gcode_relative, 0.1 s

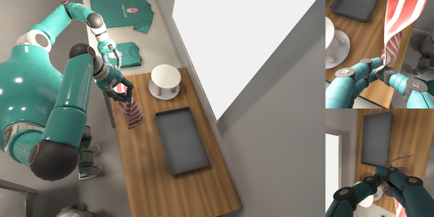R 379 -135 395, 50 -14 -85, -86 -16 -48, 0, tips 0 -1 144, 12 1 147, -12 4 146. L 362 161 215, 26 -53 -80, -94 -33 -9, 0, tips 0 5 146, 12 -3 147, -12 -6 147. Base. Camera 334 -547 1059, 21 44 -87, 96 -25 11

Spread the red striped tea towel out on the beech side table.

T1 G91 G1 X-9.3 Y-7.7 Z-10.8 A2.3 B3.2 C-0.6 S0.0
T2 G91 G1 X-6.7 Y4.9 Z9.8 A3.1 B0.9 C-1.9 S0.3
